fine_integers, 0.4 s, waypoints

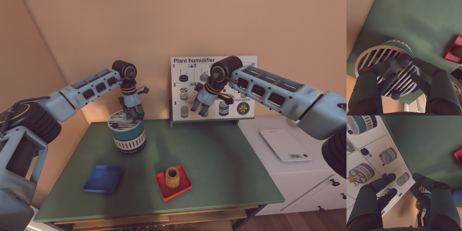R 632 55 1086, 37 31 -88, -93 14 -34, 32, tips 19 -24 131, 19 24 131, -19 24 131, -19 -24 131. L 561 335 1017, 0 0 -100, -54 -84 0, 32, tips 19 24 131, 19 -24 131, -19 -22 131, -19 22 130. Base. Head 16 39. Camera 138 26 1425, 75 22 -63, 28 -96 0
63238,5525,108556,-17903,19426,-297,3201,1858,-2408,13107,1857,2413,13104,-1857,2420,13116,-1857,-2373,13084,56094,33458,101701,30165,-8767,-61,3202,1859,2399,13115,1857,-2423,13109,-1857,-2195,13060,-1857,2177,13048,0,0,0,2808,6752

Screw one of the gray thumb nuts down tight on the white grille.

63242,5516,108561,-17900,19423,-297,3203,1858,-2412,13105,1857,2418,13099,-1857,2343,13066,-1857,-2334,13060,56118,31706,101755,30531,7282,-61,3186,1859,2383,13127,1857,-2403,13118,-1857,-2306,13086,-1857,2372,13106,-2,1,2,2806,6752
